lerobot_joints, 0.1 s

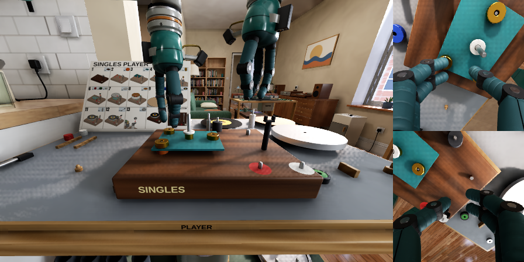R joints 107 57 -61 103 -82 101 -63, 485 -121 166, -1 0 -100, 70 -72 -1, 21, tips 0 -20 145, 12 18 146, -12 18 146. L joints 108 48 -69 104 -86 94 -77, 467 54 115, 0 0 -100, -92 -39 0, 29, tips 0 24 146, 12 -22 147, -12 -22 147. Torso joints 406. Base. Head 0 19. Camera 192 0 176, 95 0 -32, 0 -100 0
{"right_j1.pos": 107.1, "right_j2.pos": 57.1, "right_j3.pos": -60.8, "right_j4.pos": 102.9, "right_j5.pos": -82.3, "right_j6.pos": 101.1, "right_j7.pos": -63.4, "right_grip.pos": 16, "right_thumb_x.pos": 0.0, "right_thumb_y.pos": -19.7, "right_thumb_z.pos": 145.4, "right_index_x.pos": 11.5, "right_index_y.pos": 18.2, "right_index_z.pos": 146.4, "right_middle_x.pos": -11.5, "right_middle_y.pos": 18.0, "right_middle_z.pos": 146.4, "left_j1.pos": 108.4, "left_j2.pos": 48.2, "left_j3.pos": -68.8, "left_j4.pos": 103.9, "left_j5.pos": -86.2, "left_j6.pos": 93.7, "left_j7.pos": -77.0, "left_grip.pos": 23, "left_thumb_x.pos": 0.0, "left_thumb_y.pos": 23.6, "left_thumb_z.pos": 145.7, "left_index_x.pos": 11.5, "left_index_y.pos": -22.1, "left_index_z.pos": 146.5, "left_middle_x.pos": -11.5, "left_middle_y.pos": -22.2, "left_middle_z.pos": 146.6, "t1.pos": 405.7, "forward.pos": 0.0, "left.pos": 0.0, "turn_left.pos": 0.0, "pan.pos": -0.1, "tilt.pos": 18.8}

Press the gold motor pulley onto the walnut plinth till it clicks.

{"right_j1.pos": 108.6, "right_j2.pos": 48.5, "right_j3.pos": -63.0, "right_j4.pos": 91.0, "right_j5.pos": -86.4, "right_j6.pos": 99.8, "right_j7.pos": -67.8, "right_grip.pos": 17, "right_thumb_x.pos": 0.0, "right_thumb_y.pos": -19.7, "right_thumb_z.pos": 146.2, "right_index_x.pos": 11.5, "right_index_y.pos": 18.0, "right_index_z.pos": 146.5, "right_middle_x.pos": -11.5, "right_middle_y.pos": 18.3, "right_middle_z.pos": 146.3, "left_j1.pos": 105.8, "left_j2.pos": 54.9, "left_j3.pos": -67.9, "left_j4.pos": 104.1, "left_j5.pos": -86.3, "left_j6.pos": 93.5, "left_j7.pos": -81.9, "left_grip.pos": 23, "left_thumb_x.pos": 0.0, "left_thumb_y.pos": 24.1, "left_thumb_z.pos": 145.7, "left_index_x.pos": 11.5, "left_index_y.pos": -22.3, "left_index_z.pos": 146.5, "left_middle_x.pos": -11.5, "left_middle_y.pos": -22.8, "left_middle_z.pos": 146.6, "t1.pos": 405.7, "forward.pos": 0.0, "left.pos": 0.0, "turn_left.pos": 0.0, "pan.pos": -0.1, "tilt.pos": 18.8}
